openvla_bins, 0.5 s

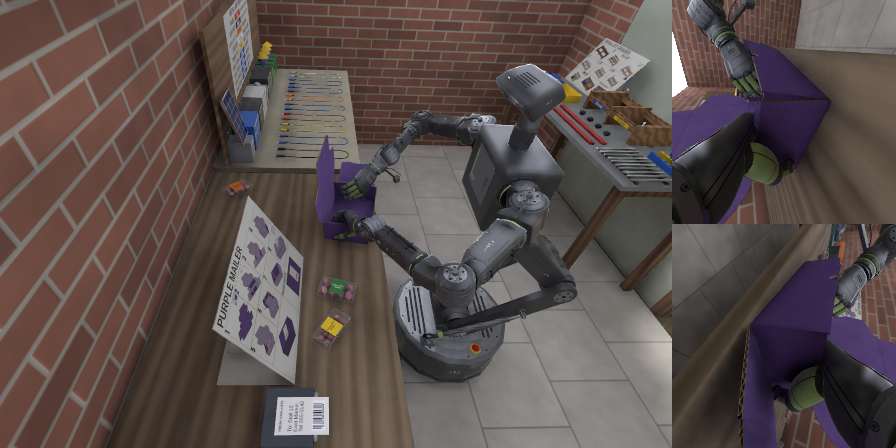R 44 -124 1420, -78 30 55, -20 71 -68, 21, tips 15 29 124, 21 65 125, 4 64 125, -13 64 122, -28 67 109. L 8 32 1248, -69 42 59, -19 69 -70, 14, tips 15 -34 123, 21 -64 125, 4 -62 126, -13 -60 122, -28 -62 109. Base. Camera 905, 4 -73 -68

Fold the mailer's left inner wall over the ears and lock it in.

125 128 128 128 128 128 53 128 129 129 128 128 128 128 128 128 128 128 128 128 128 128 128 128 128 128 128 128 0 127 132 129 128 127 129 128 127 129 128 129 128 128 130 128 128 128 128
